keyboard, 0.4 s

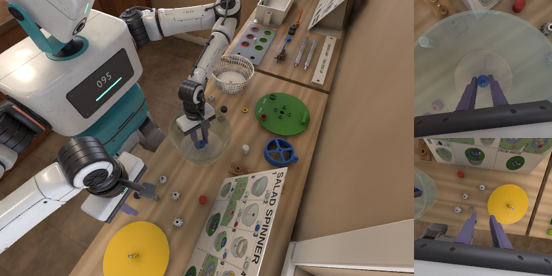R -186 542 127, 0 100 0, -44 0 -90, 36. L -32 710 399, 9 99 -11, -81 0 -58, 30. Base. Camera 745, -1 86 51, 100 1 0

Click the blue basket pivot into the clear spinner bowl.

L> f6 x10
